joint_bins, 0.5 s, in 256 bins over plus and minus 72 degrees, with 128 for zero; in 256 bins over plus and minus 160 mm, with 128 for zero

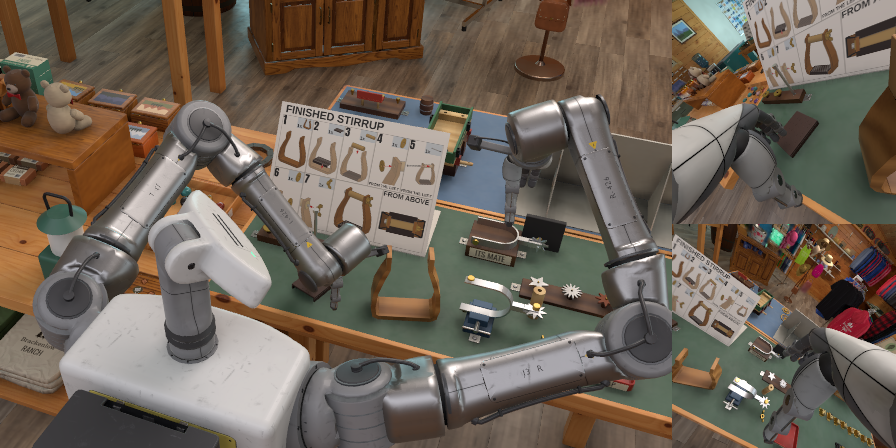R joints 77 84 -35 97 -95 93 -148, 574 -353 401, 0 0 -100, 100 0 0, 104, tips 9 -10 133, 25 112 135, 7 113 135, -11 113 131. L joints 108 23 -109 113 79 -85 160, 569 -11 65, 0 0 -100, -67 -74 0, 85, tips 10 -1 134, 25 -102 135, 7 -101 136, -11 -102 131. Torso joints 722. Base. Camera -523 -393 1183, 74 24 -63, 34 -94 3

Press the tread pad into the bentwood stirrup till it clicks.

128 128 128 128 128 128 128 255 128 128 128 128 128 128 128 128 128 128 128 128 124 129 127 104 144 123 129 209 128 128 128 128 128 128 128 128 128 128 128 128 128 128 128 128
